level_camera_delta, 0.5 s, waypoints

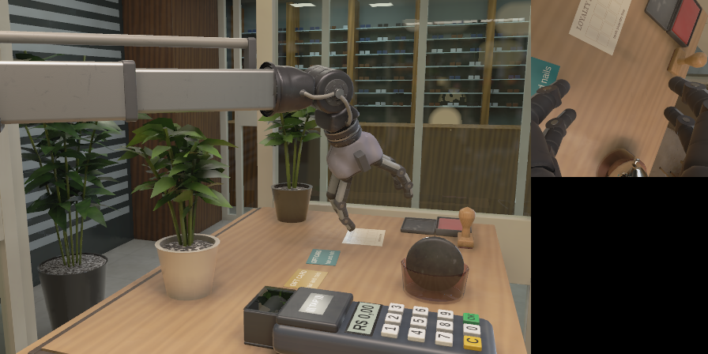R 198 217 939, 41 85 33, 88 -47 11, 103, tips 18 -59 147, 18 59 147, -18 59 147, -18 -59 147. Camera 320, 0 17 98, 100 1 0

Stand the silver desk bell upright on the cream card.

R574524409500535534501t500500500i500500500m500500500r500500500
